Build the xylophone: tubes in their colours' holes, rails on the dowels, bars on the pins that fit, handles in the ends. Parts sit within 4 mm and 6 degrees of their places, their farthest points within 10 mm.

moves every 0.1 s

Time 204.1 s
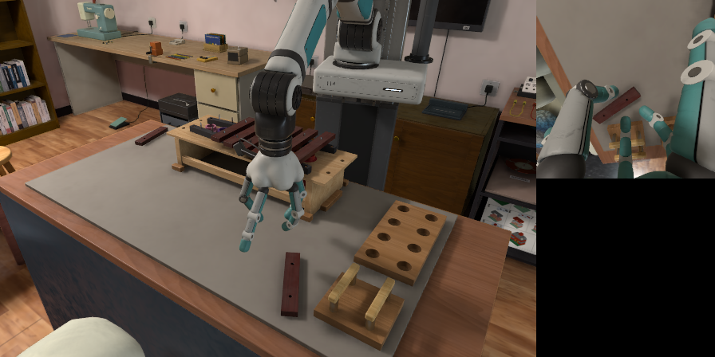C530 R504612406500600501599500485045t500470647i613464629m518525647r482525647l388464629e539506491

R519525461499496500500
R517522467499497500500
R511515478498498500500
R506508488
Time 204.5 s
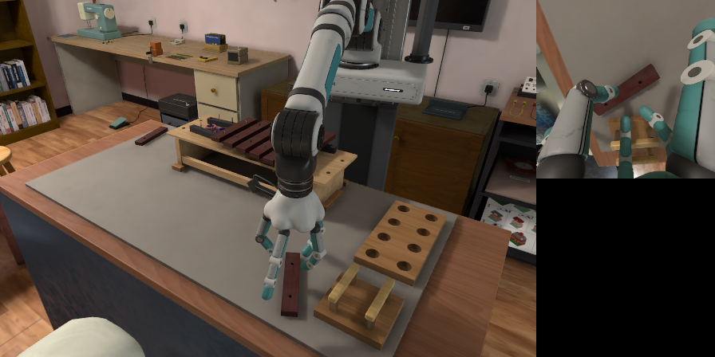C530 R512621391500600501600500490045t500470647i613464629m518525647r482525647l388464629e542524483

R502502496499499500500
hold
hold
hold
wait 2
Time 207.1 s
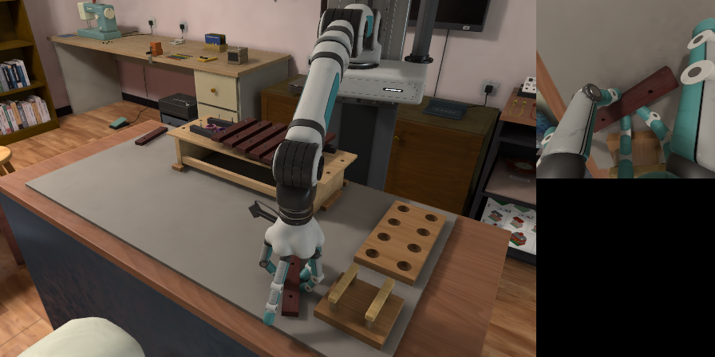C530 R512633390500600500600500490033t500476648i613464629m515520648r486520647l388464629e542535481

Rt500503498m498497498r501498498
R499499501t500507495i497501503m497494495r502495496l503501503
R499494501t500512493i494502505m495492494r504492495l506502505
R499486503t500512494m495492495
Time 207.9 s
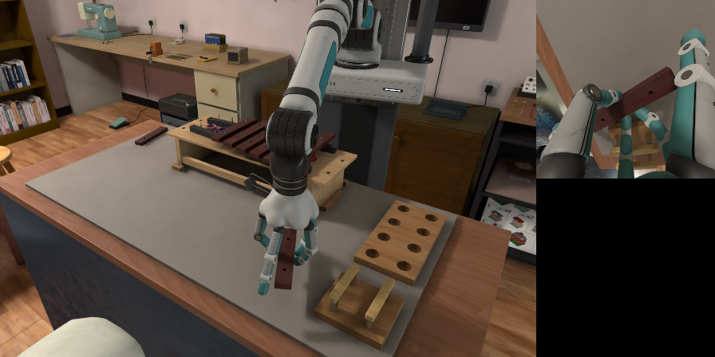C530 R509620397500600500599500487030t500477646i603467637m512519646r487519646l397467637e541517486

R482467540500505500500i494502504r503491497l506502504
R481470541501506500500r502491496l507502504
R482472542501505499500i495502503l507502504
R482473543501505499500i495501503l507502504
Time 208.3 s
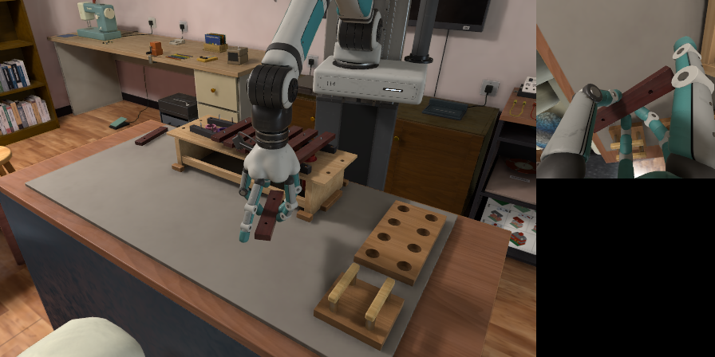C530 R501607415500600500598500480030t500477646i597469641m513519646r487519646l404469642e539497497

R482474544500506500500i496501502m498491496l506502503
R482475545500506500500
R482477546501505500500i498501501r501492497l503501501
R483480547501505500500i497501501
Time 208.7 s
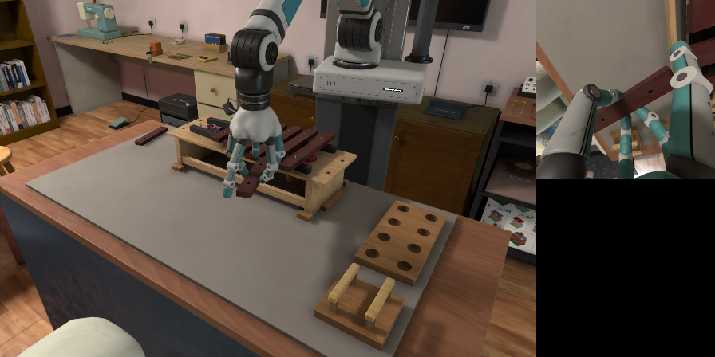C530 R493597434500600499596500471030t500477646i593470643m513519646r487519646l410471645e538483511

R483482548501505500500
R483485549501506500500
R484488550501506500500i498501501m499491497r501491497
R485491550500506500500
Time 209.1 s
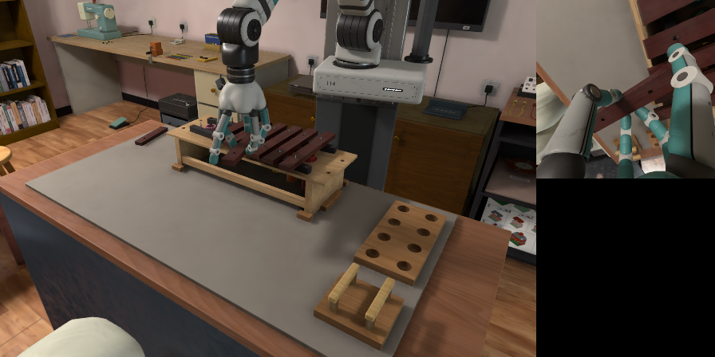C530 R485590455500600500593500463030t500477646i590471644m513519646r487519646l411471645e538473524

R485494551500505500500
R485496551501505500500
R485497551501506501500
R485498551501506501500
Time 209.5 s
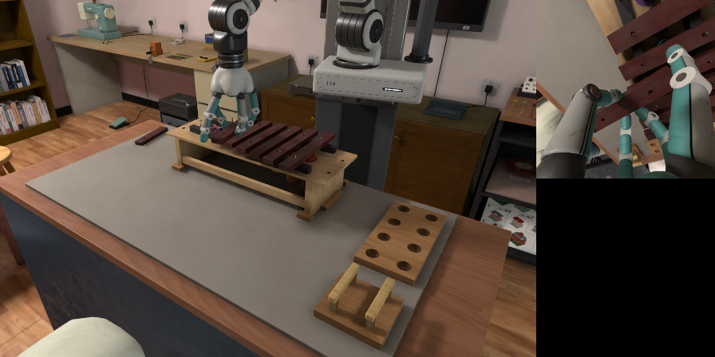C530 R478589477500600500589500455030t500477647i589471645m513519646r487519646l411471645e539468535

R486498552501506500500m500490496r500491496
R486499552500506500500
R486500551500505500500
R486503549501505500500
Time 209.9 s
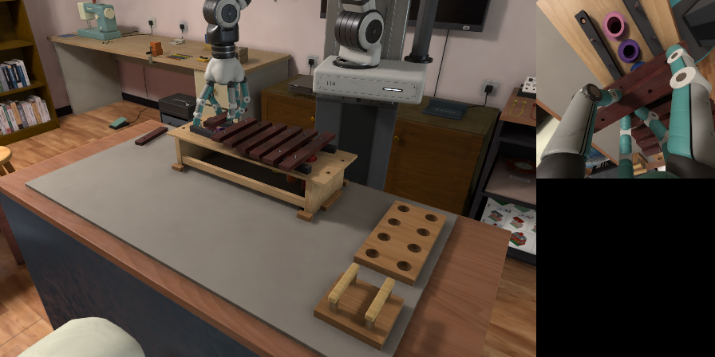C530 R472589500500600499585500448030t500477647i589471645m513518646r487518646l411471645e540465545

R488509542501505500500
R491514533501504500500
R495515519
R499512507
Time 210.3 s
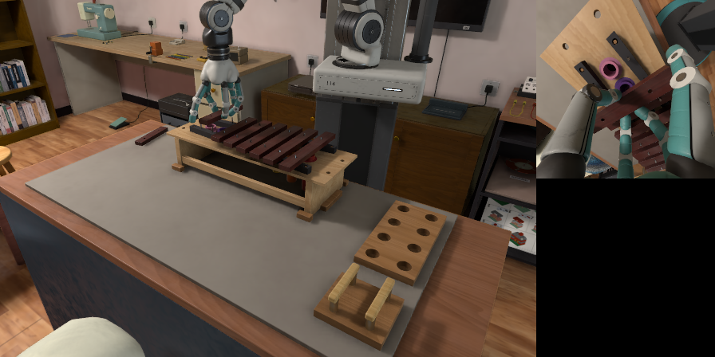C530 R467594514500600500582500443030t500477647i589471645m513518646r487518646l411471645e537465548

R500506501500500501500
hold
Rt500512494m501491497r499491497
hold
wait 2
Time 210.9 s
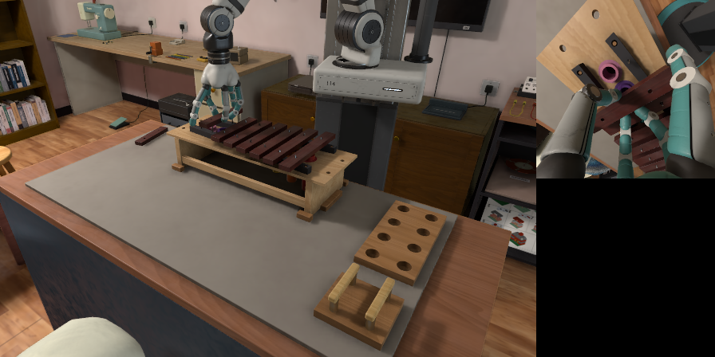C530 R467596514499600500582501443030t500476647i589471645m513518646r487518646l411471645e536465548

R501500500
R502500500
hold
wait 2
Rt500513494r498492498
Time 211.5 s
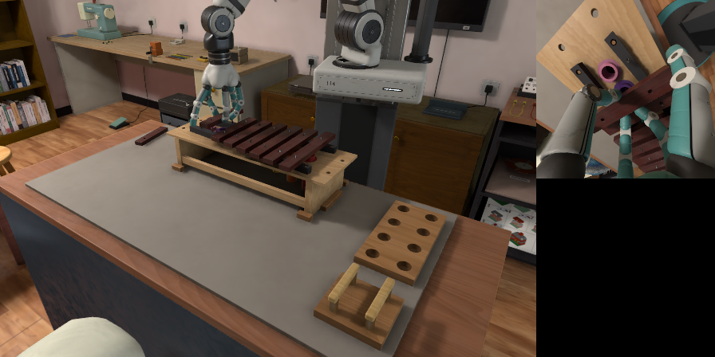C530 R468596514499600500582501443030t500476647i589471645m513518646r487518646l411471645e536465548

hold
hold
R500502500
R500505500
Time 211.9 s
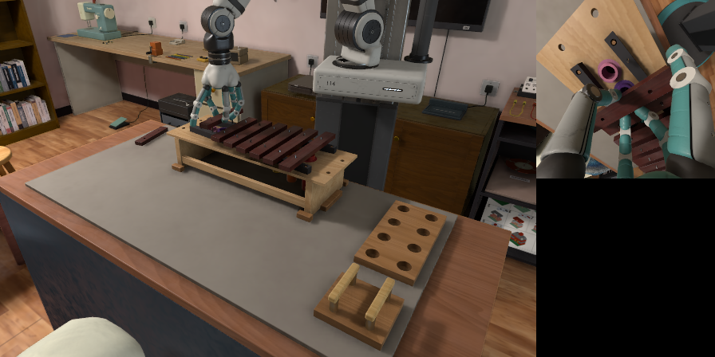C530 R468597514499600500582501443030t500476647i589471645m513518646r486518646l411471645e536466547

R500506500500501500500
R501505501
R501503501500500500500
hold
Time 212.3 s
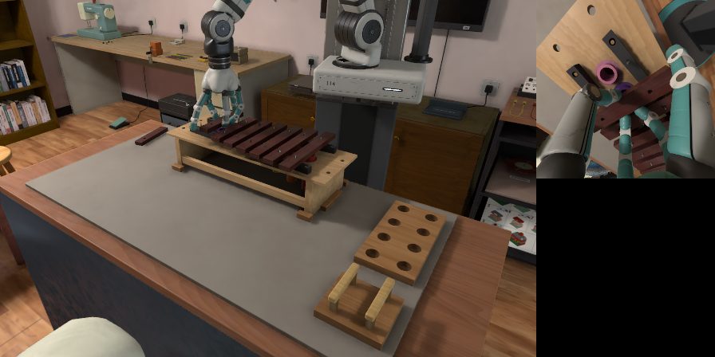C530 R468599514499600500582501442030t500476647i589471645m513518646r486518646l411471645e534466547

hold
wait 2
R500502501m502491497
R500505501
R501506500
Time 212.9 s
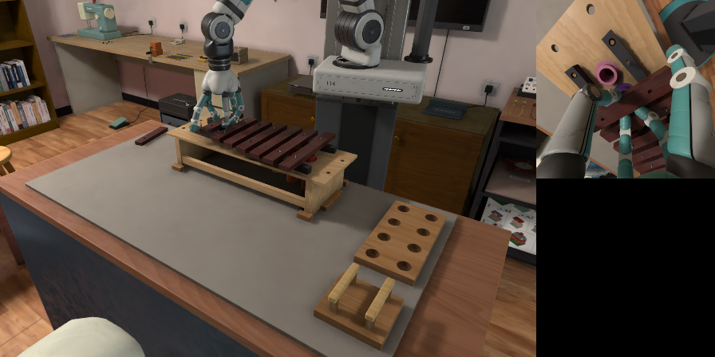C530 R467600514499600500582501442030t500476647i589471645m514518646r486518646l411471645e533467546

R501505500
R501503501
hold
R501500501
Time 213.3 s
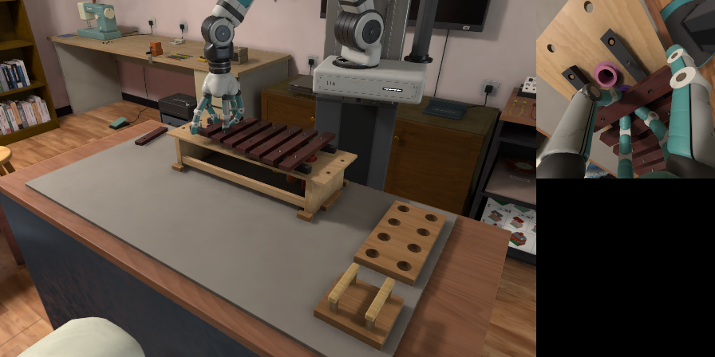C530 R467602514499600500582501442030t500476647i589471645m514518646r486518646l411471645e532467546

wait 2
R500500501t500507497m501496499r499496499
R499499502t500501500m500499500r501500500
Rt500499500m500501500r500501500
Rm501500500r499500500
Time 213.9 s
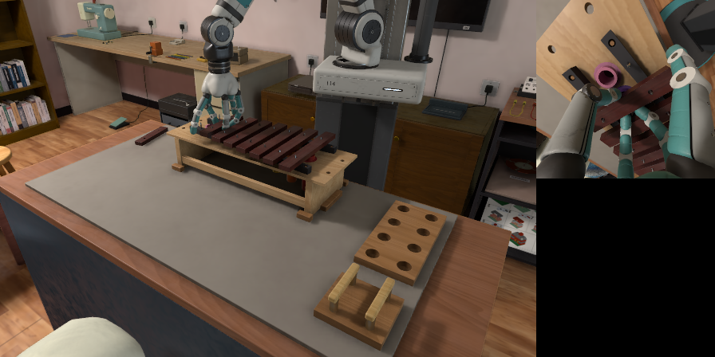C530 R467602514500600500582500442032t500475647i589471645m513519647r486520647l411471645e532468546

Rt500499500m502500500r498500500
Rt500498500m502500500r498501500
Rt500495500i502499499m505504500r496504500l498500499
R500498501i512496493m506505500r495505500l489496494
R500493501i513496492m506506500r494506500l484495491
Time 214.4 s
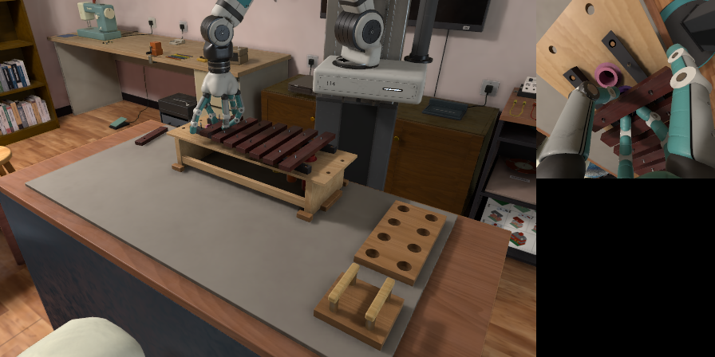C530 R467602514500600500582501442039t500471647i592470644m516521646r484522646l408470644e532467546

R499487501i515495490m504506500r495506500
R496480504i512496492m501502500r499502500l488496491
R488480510500499500500i509497493m499500500r501500500l491497492
R476488517500498500500i507497494r502498500l493498494
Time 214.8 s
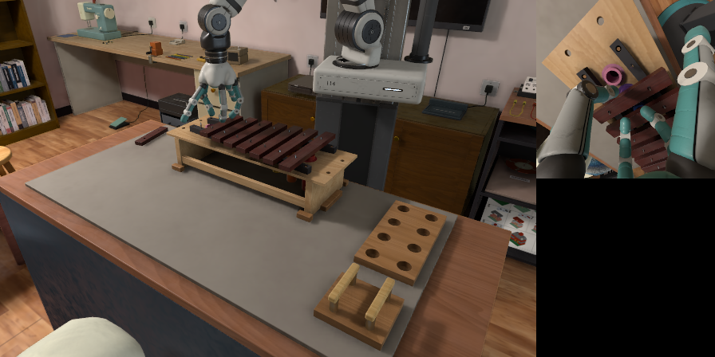C530 R464595516499600500582501443047t500470647i609465633m519526646r481526646l392465634e535466548

R467498524500498500500i504499496l495498496
R461505529500497500500i504499496m499499500
R460509531500497500500i504499496
R460512531500497500500
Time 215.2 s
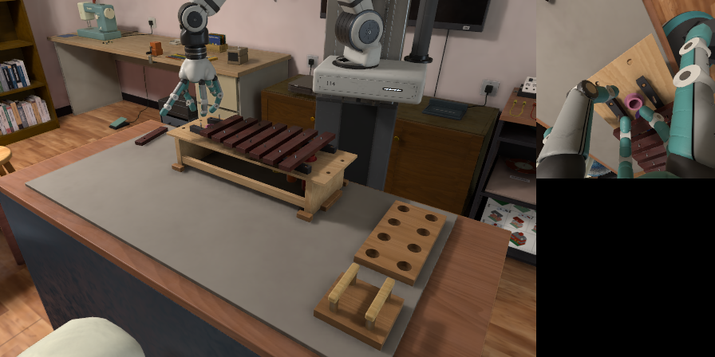C530 R448596527500600500584500446045t500470647i609465633m518525646r482524646l387463629e525470551

R461513531500497500500
R462514531500497500500
R463516531500497501500
R464518531500497501500
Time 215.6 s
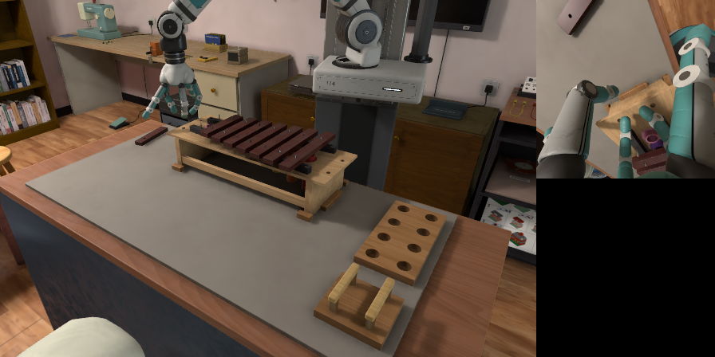C530 R430603541501600499587499450045t500470647i608465633m518524646r482524646l387463629e511480555

R464519531500497501500
R465520530501497501500
R465520530501497501500
R465521529500497501500
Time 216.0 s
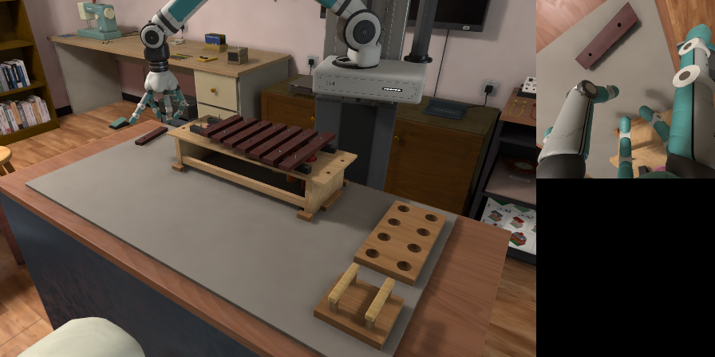C530 R414612554501600500589499455045t500470647i608465633m518524646r482524646l387463629e499493560

R466521529500497501500
R469520527500497501500
R474516522500497501500
R482511515
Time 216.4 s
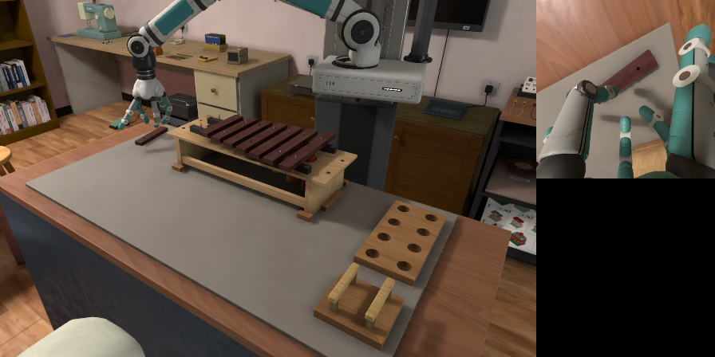C530 R400621565501600499591499459045t500470647i608465633m518524646r482524646l387463629e489509565

R490506509
hold
hold
hold
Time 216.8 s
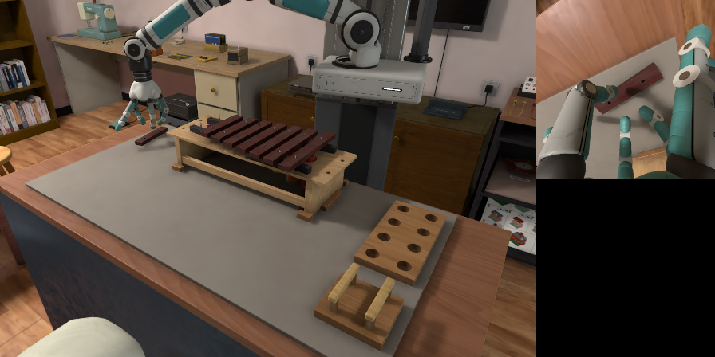C530 R397623568500600500591500459045t500470647i608465633m518524646r482524646l387463629e487512566

R501499500
hold
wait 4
R502498500
hold
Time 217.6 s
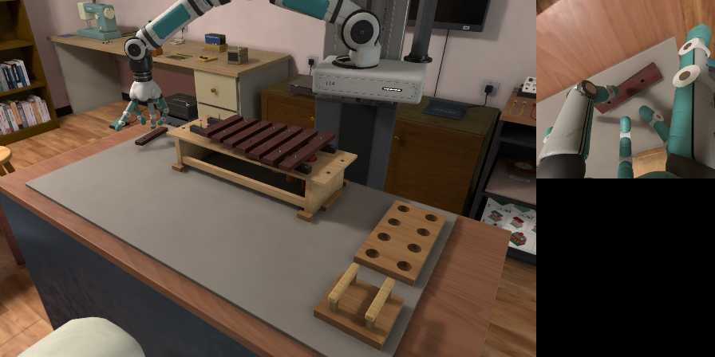C530 R397623568500600500591500459045t500470647i608465633m518524646r482524646l387463629e488512566

hold
hold
R501504500
R501510500500499500500
R501518500
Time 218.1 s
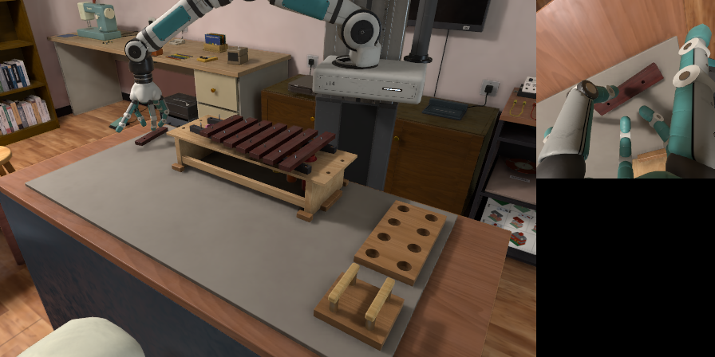C530 R397625568500600500591500460045t500470647i608465633m518524646r482524646l387463629e487513566

R501522500
R501519500
R501511500
R501504501
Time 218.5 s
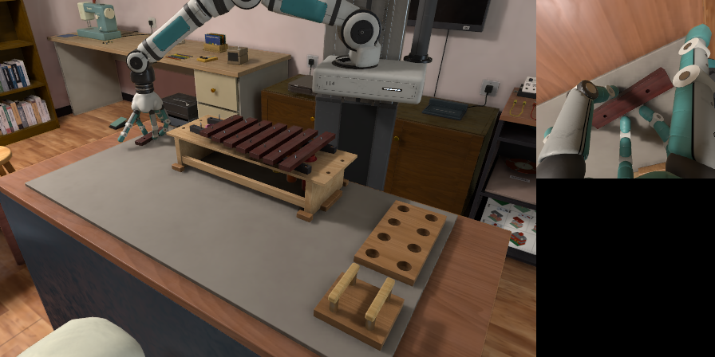C530 R397633568500600500592500460045t500470647i608465633m518524646r482524646l387463629e485518566

hold
hold
hold
R501500500t500505499m498498500r502498500
Rt500508499m496495500r504495500
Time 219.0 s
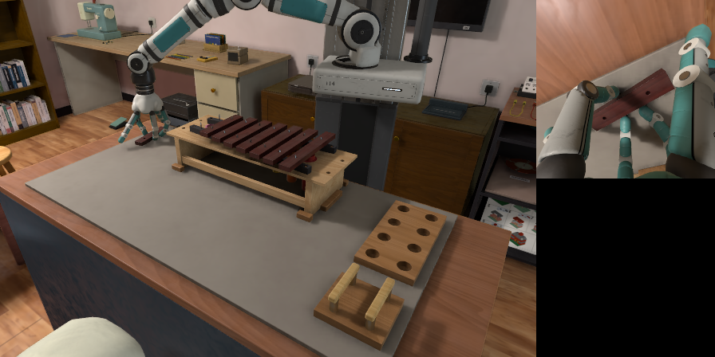C530 R397634568500600500592500460042t500472647i608465633m517524646r483524646l387463629e485519566

Rt500511499m494492500r506493500
Rt500505500m494491500r506491500
Rt500501500m500499500r500499500
R501500500t500504497m498497497r501498498
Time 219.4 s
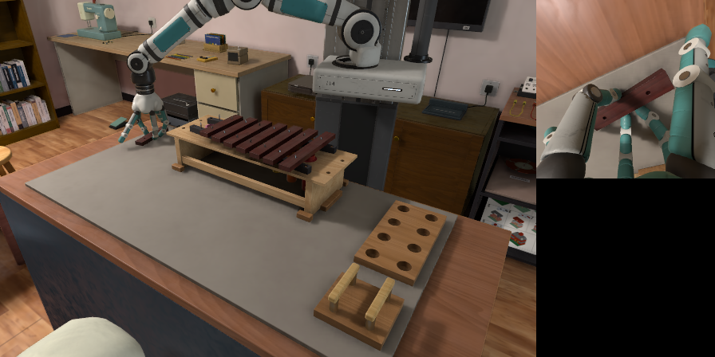C530 R397633568500600500592500460033t500476647i608465633m514520648r486520647l387463629e485519566

R501499500t500510495i501500499m497495496r502496496l503501503
R501493500t500512494i497501502m495493496r504493496l507503506
R503484499i495501504l507503506
R509474493500501500500i495501504m496492496r503492496l507502505
